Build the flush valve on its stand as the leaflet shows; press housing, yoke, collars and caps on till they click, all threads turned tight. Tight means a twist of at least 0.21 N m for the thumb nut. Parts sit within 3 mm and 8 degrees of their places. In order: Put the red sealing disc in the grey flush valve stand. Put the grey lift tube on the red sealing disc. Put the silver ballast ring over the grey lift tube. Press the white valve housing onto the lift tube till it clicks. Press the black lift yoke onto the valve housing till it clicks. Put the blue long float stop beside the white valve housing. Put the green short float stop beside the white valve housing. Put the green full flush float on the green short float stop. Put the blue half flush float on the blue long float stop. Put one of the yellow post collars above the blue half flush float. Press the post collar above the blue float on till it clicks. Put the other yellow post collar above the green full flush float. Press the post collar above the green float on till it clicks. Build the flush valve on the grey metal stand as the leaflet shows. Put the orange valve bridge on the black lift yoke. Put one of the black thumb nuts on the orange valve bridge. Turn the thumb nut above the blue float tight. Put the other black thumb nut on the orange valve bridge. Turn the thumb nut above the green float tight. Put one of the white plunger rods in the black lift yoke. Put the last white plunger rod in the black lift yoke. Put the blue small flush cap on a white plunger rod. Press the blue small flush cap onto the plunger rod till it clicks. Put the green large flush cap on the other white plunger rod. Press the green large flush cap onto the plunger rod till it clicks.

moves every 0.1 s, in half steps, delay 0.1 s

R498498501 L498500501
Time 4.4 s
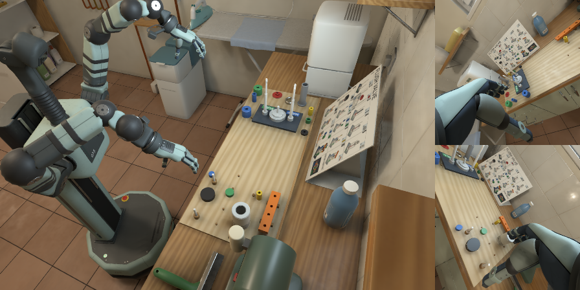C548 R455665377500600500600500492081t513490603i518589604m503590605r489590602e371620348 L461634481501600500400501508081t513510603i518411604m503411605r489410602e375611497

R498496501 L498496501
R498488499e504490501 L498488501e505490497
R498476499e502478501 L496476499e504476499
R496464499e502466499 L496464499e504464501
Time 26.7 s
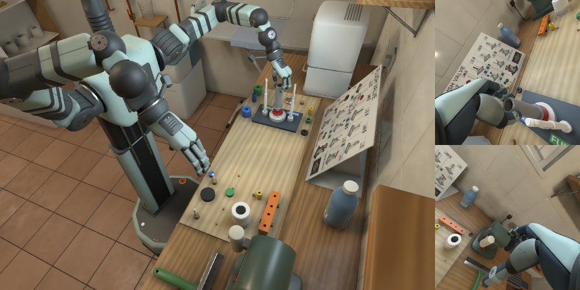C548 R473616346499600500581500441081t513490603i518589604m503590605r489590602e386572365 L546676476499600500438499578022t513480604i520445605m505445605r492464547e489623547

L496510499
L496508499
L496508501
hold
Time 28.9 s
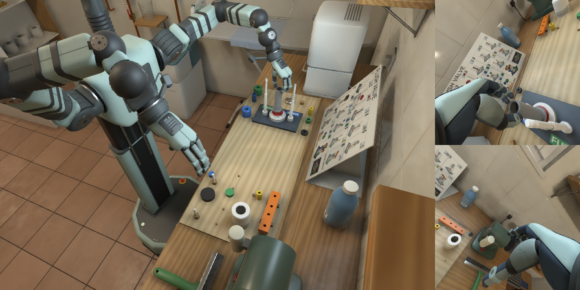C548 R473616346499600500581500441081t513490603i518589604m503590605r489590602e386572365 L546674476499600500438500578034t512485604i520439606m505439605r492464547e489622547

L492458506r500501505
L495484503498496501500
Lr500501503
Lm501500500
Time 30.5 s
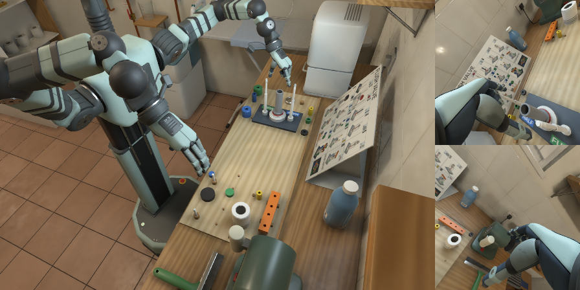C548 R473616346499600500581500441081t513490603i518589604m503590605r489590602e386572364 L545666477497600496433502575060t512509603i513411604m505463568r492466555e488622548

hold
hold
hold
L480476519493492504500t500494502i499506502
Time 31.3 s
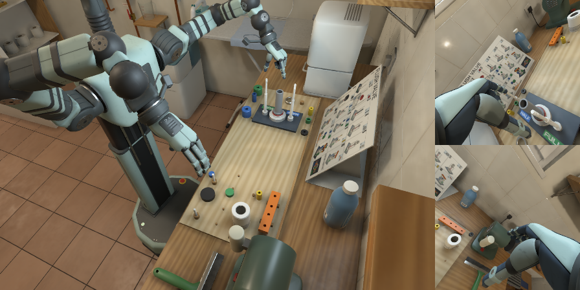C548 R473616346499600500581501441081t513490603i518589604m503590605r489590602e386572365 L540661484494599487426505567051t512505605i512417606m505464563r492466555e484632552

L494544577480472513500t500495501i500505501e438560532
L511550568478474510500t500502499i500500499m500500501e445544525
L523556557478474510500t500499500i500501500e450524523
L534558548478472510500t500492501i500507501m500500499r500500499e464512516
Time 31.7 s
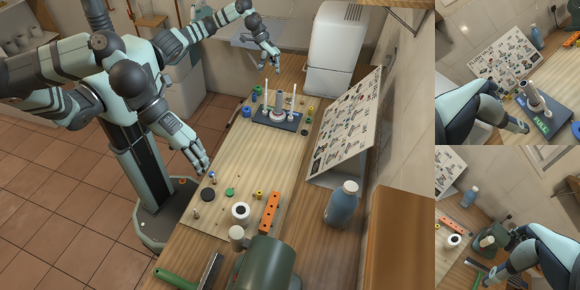C548 R473616346499600500581500441081t513490603i518589604m503590605r489590602e386572364 L538669499491595469414508550045t512501606i512422607m505464562r492466555e472645559

L543558538481472509500t500502499i500498499m500499500r500500501
L548560527481472509500t500499500i500501500
L553560518478472510500t500494500i500507500m500500499r500500499
L556558508478472510500t500502499i500497499m500500501r500501500
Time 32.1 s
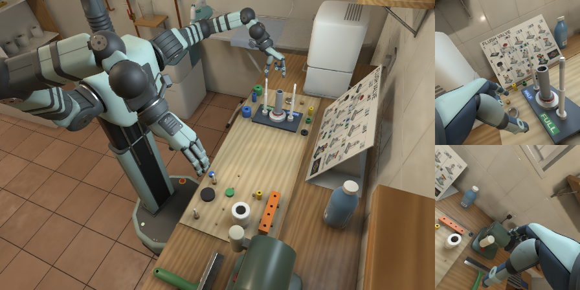C548 R473616346499600500581500441081t513490603i518589604m503590605r489590602e386572365 L549684508492587451404507528045t513500605i512422606m505463562r492466556e467648560

L557558498479472508500
L551560490479472508500m500500501r500500501
L541560487481474509500e520518481
L529556488484478506500
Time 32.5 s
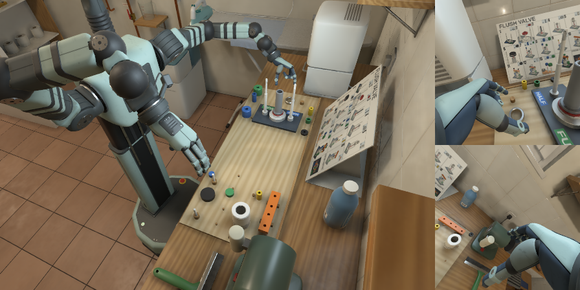C548 R473616346499600500581500441081t513490603i518589604m503590605r489590602e386572365 L560695508496579439401503510047t513501605i512420605m505463563r492467555e471649558

L513548491489486503500
L502530494
hold
L498498499500498500500
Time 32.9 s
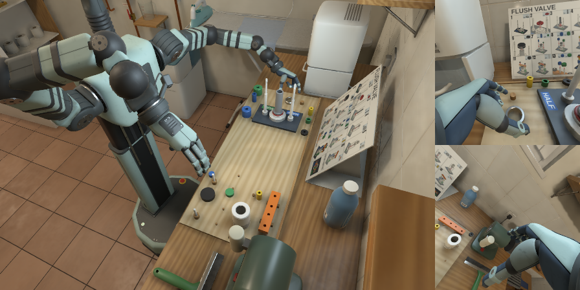C548 R473616346499600500581500441081t513490603i518589604m503590605r489590602e386572364 L564705506500573432400500499048t513502604i512419605m505463563r492466556e473653555

hold
L496496499
hold
hold
L498514499t500497500i500503500
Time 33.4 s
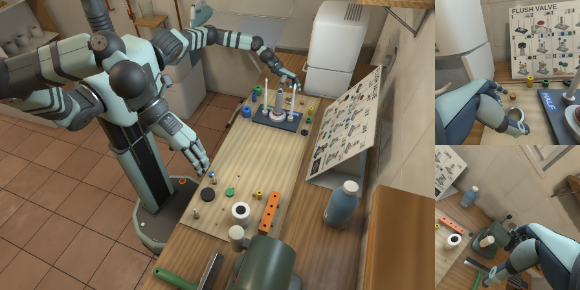C548 R473616346499600500581500441081t513490603i518589604m503590605r489590602e386572364 L564705506501573432400499498048t513502604i512419605m505463563r492466556e473653555

L499528498t500494500i500506500
L499534498i500506500
L496532499t500495500i500507500
L496524499t500495500i500507500
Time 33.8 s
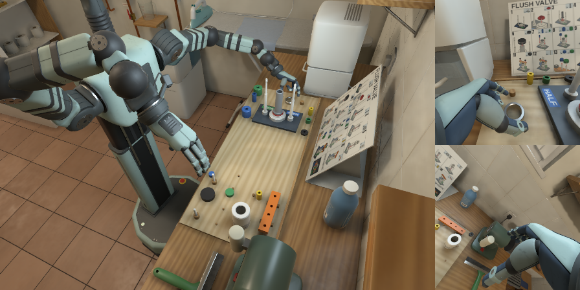C548 R473616346499600500581500441081t513490603i518589604m503590605r489590602e386572364 L564710505501573432400500499041t513498604i512424605m505463563r492466556e474654554

L496516499t500495500i500506500
L496510499t500496500i500506500
L496506501t500496500i500505500
Lt500496500i500505500
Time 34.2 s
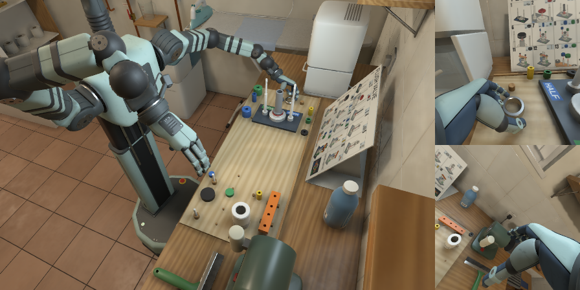C548 R473616346499600500581500441081t513490603i518589604m503590605r489590602e386572364 L564715505501573432400499499033t513492604i512431605m505463563r492466556e475656553

Lt500496500i500500501
Lt500496500i500499500
Lt500499500i500501500
Lt500492500i501510499m500500498r500500499
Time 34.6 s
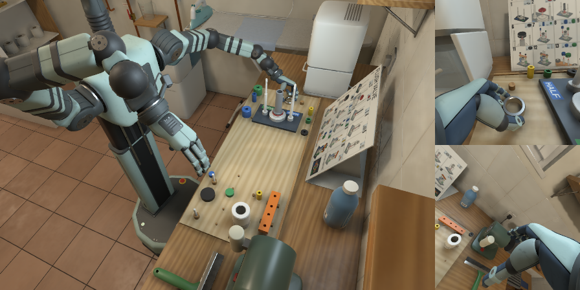C548 R473616346499600500581500441081t513490603i518589604m503590605r489590602e386572364 L564715505501573432400500498028t513488604i512433605m505463563r492466556e475656553

Lt501484498i502518497m500500497r500500497
Lt502479496i503522495
Lm500500497
Lt502477495i503522495m500500497r500500498
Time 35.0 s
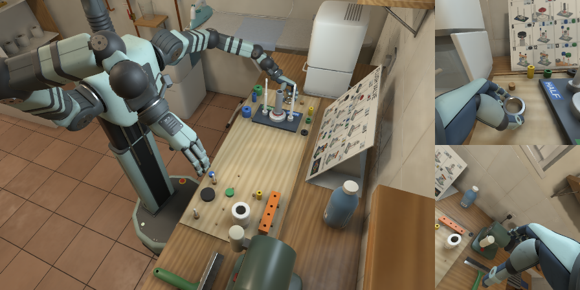C548 R473616346499600500581500441081t513490603i518589604m503590605r489590602e386572364 L564716505501573432400499498025t513487605i513436605m505463560r492466553e475656553

Li502522494r500500498
L498494499m500500497r500500498
L498476501r500500498
L498452501
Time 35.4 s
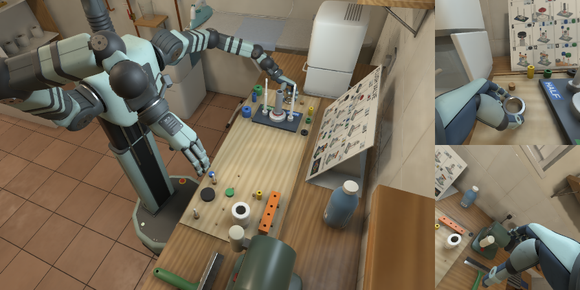C548 R473616346499600500581501441081t513490603i518589604m503590605r489590602e386572364 L564715505501573432400499498024t513487605i513436605m505463557r492466551e475656553

L494434500501504498500m500500498r500500498e499476512
L491420495500508500500e499474510
L486410483500510500500e502474509
L479404471500512500500m500499498r500499498e502476507
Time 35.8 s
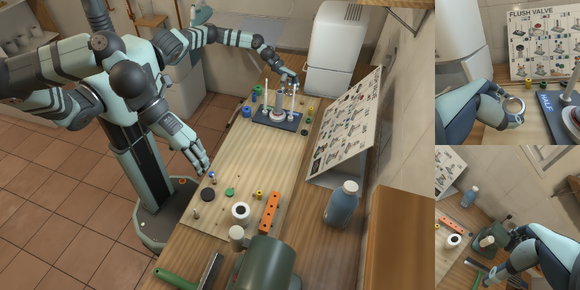C548 R473616346499600500581500441081t513490603i518589604m503590605r489590602e386572364 L564701505499573432400500502024t513487605i513437605m505463554r492466549e474651556

L473404459500512500500e501482504
L467408451500512500500
L462414445500512500500
L461418443500514500500r500499499
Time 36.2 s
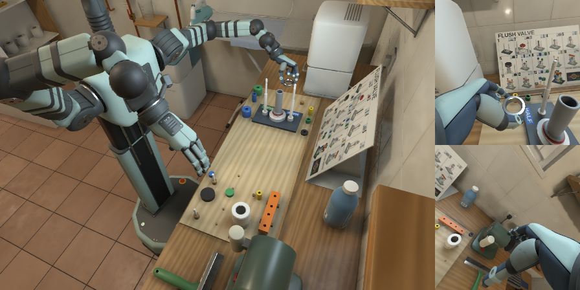C548 R473616346499600500581501441081t513490603i518589604m503590605r489590602e386572364 L558681496493573432401500510025t513487605i513437605m505462553r492465547e474648557

L457422439500514500500
L456430437500512500500
L461466443500510500500
L468504453500510500500
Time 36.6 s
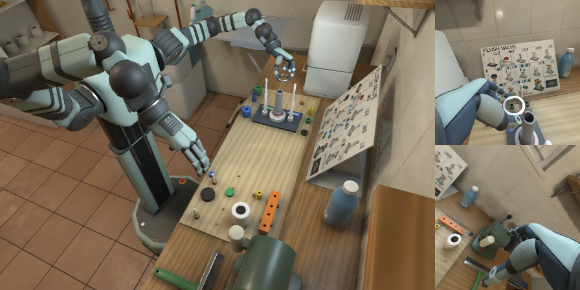C548 R473616346499600500581501441081t513490603i518589604m503590605r489590602e386572364 L550666483487573433402500519025t513487605i513437605m505462553r492464546e476644556

L481534473500508500500
L493542489498506499500
L496528499
L496508501
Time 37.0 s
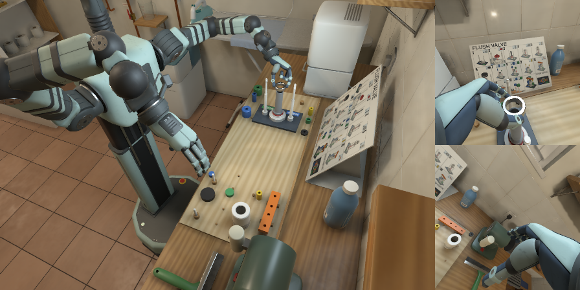C548 R473616346499600500581501441081t513490603i518589604m503590605r489590602e386572365 L547673478484573434403500524025t513487605i513437605m505462553r492464546e476644556

hold
hold
L496500499
L498502499
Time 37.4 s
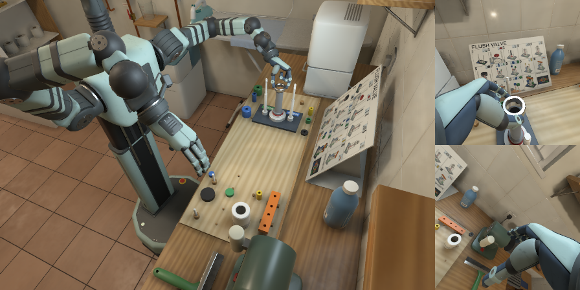C548 R473616346499600500581500441081t513490603i518589604m503590605r489590602e386572364 L547674478484573433403500524025t513487605i513437605m505462553r492464546e476644556

L498508499
L498512501
L496512501
L496510499
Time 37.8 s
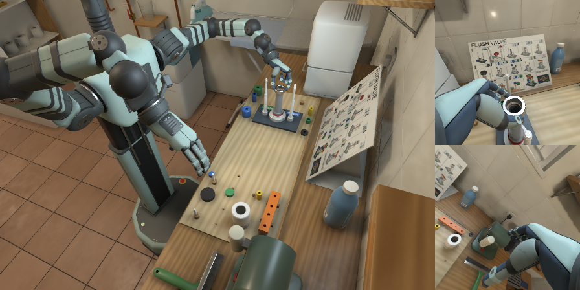C548 R473616346499600500581500441081t513490603i518589604m503590605r489590602e386572365 L547676478484573433403500524025t513487605i513437605m505462553r492464546e476644556

hold
hold
hold
L498516501
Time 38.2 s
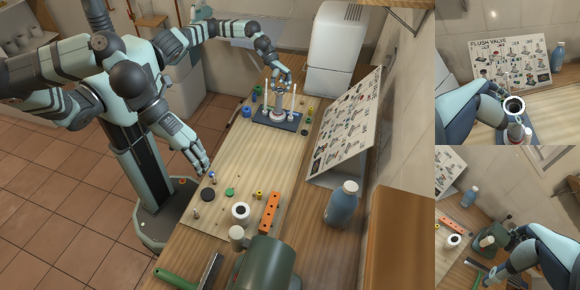C548 R473616346499600500581501441081t513490603i518589604m503590605r489590602e386572365 L547677477484573433403500524025t513487605i513437605m505462553r492464546e476645556

L498536501
L496552501
L496560501e499512498
L496564501e501512496
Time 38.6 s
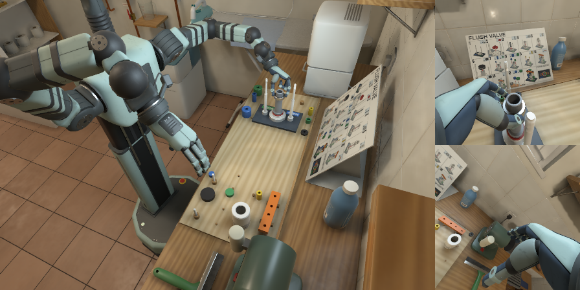C548 R473616346499600500581500441081t513490603i518589604m503590605r489590602e386572365 L547686478484573434403500524025t513487605i513437605m505462553r492464546e475646557

L498556499e504510495
L498548501e506504495
L496538501
L496528501
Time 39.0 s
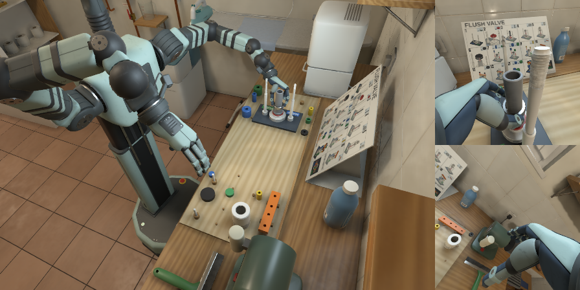C548 R473616346499600500581501441081t513490603i518589604m503590605r489590602e386572364 L547698478484573433403500524025t513487605i513437605m505462553r492464546e475648556

L496522501
L496512501
hold
hold
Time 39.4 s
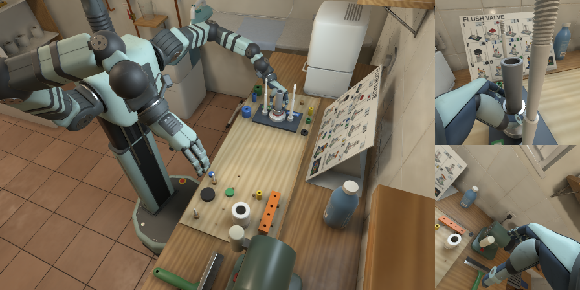C548 R473616346499600500581500441081t513490603i518589604m503590605r489590602e386572364 L547702478484573434403500524025t513487605i513437605m505462553r492464546e476648556

L498498499t501483497i502516497
Lt500494499i500506499
L498496499t500501500i500499500
L496494499
L496482499t500501500i500499500
